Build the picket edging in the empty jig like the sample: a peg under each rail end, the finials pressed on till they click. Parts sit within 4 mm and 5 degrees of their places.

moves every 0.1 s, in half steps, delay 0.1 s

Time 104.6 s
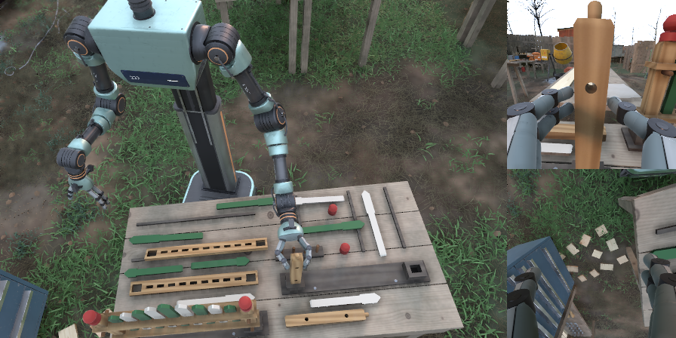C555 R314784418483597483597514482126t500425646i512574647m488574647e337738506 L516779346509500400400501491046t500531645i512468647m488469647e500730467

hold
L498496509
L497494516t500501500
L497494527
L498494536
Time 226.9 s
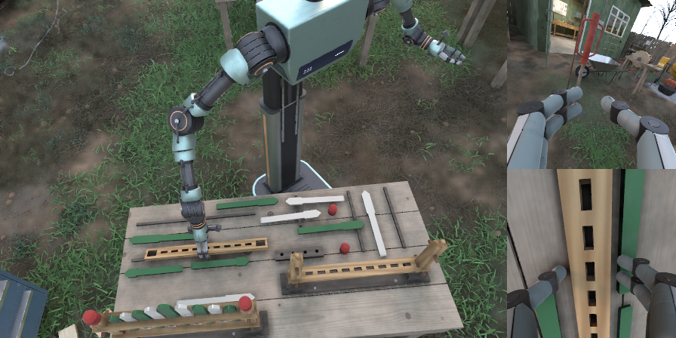C555 R430822379502597474507474404065t500458645i512541647m488540647e430708448 L715765570576519438442476422024t500521646i512480647m488480646e629687595

hold
hold
Rt500504500i500496500m500496500
Rt500512500i500488500m500488500
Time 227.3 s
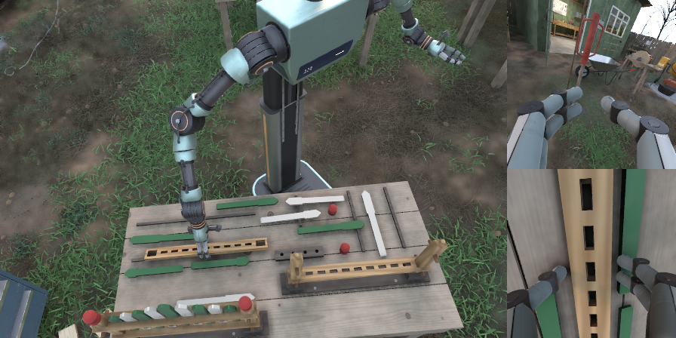C555 R430823380502597475507475403064t500459645i512540647m488540647e430708448 L715765570576519438442476422024t500521646i512480647m488480646e629687595

Ri500488500
Rt500504499i500497499m500497499
Rt500513497i500491498m500490498
Rt500525492i500482495m500482495
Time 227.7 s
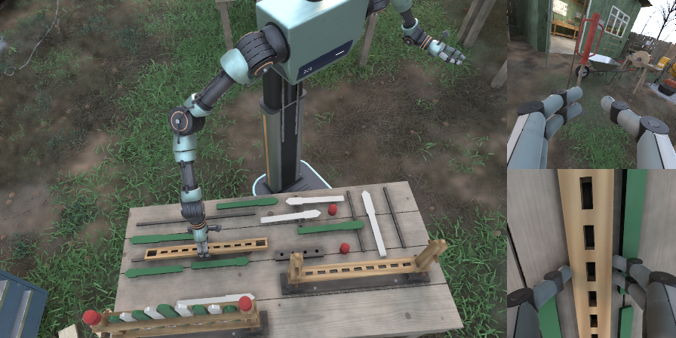C555 R429823380502597475507474404049t500467645i512533646m488532646e430708448 L715765570576519438442476422024t500521646i512480647m488480646e629687595

Rt500531489i500477493m500476493
R500494500t500529490
R500486500t500529490i500476494m500476494
R499474499i500477494
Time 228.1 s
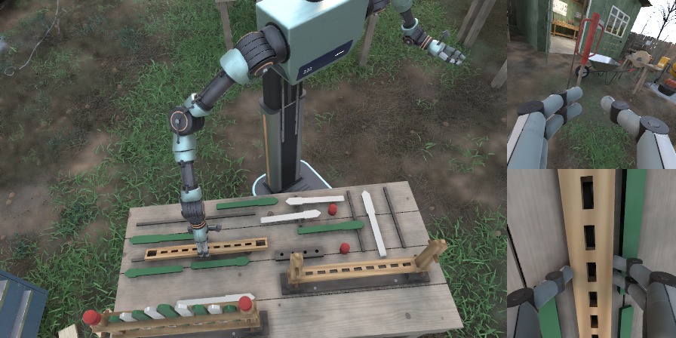C555 R430822379502597474507474404046t500469645i512532646m488531646e429707448 L715764570576519438442476422024t500521646i512480647m488480646e630687595

R501464499t500528491m500477494
R515452498501502499500
R535446500507506495500t500527491i500478494m500478494
R567448507514512491500
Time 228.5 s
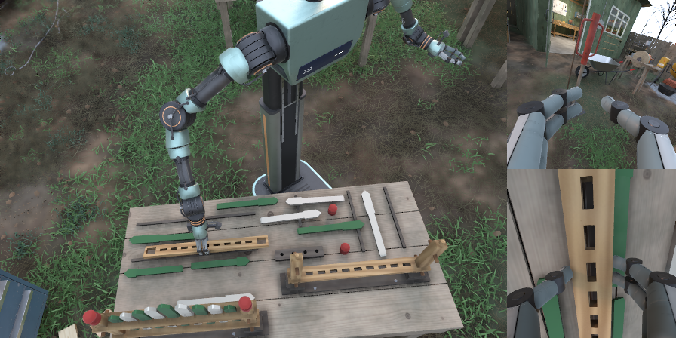C555 R433813379503597476505476403046t500468645i512531646m488531646e423697446 L715764570576519438442476422024t500521646i512480647m488480646e629687595

R598450514519518485500i500479494
R611456520520520483500
R617458525520522483500
R618460528520522483500
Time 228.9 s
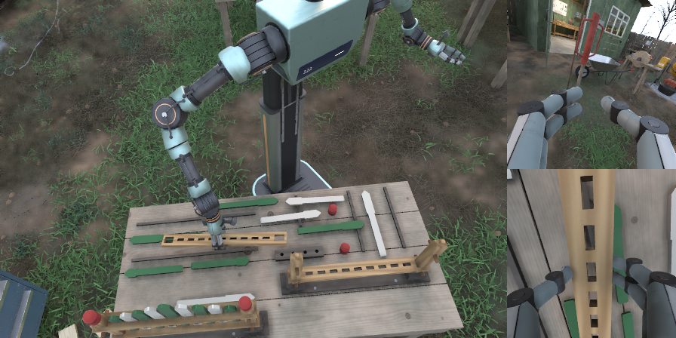C555 R455804383511599488489489401046t500468645i512532646m488531646e421691441 L715764570576519438442476422024t500521646i512480647m488480646e629687595

R616460527519522485500
R614458523518522486500
R616456518515522487500
R617450511513522485500
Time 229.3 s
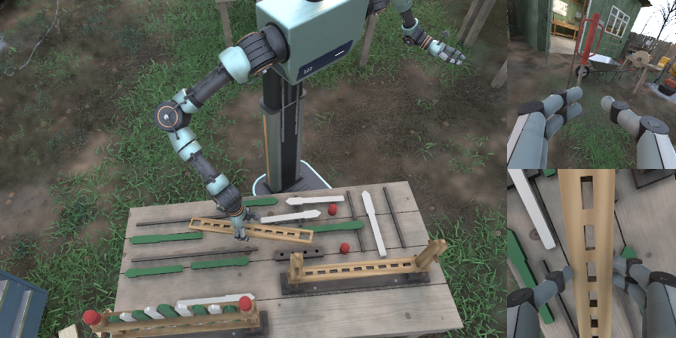C555 R480795388520598498473504404046t500468645i512532646m488531646e424696440 L715764570576519438442476422024t500521646i512480647m488480646e630687595

R612448504511520485500
R613444494505520486500
R610442486502518486500
R606440475499516486500
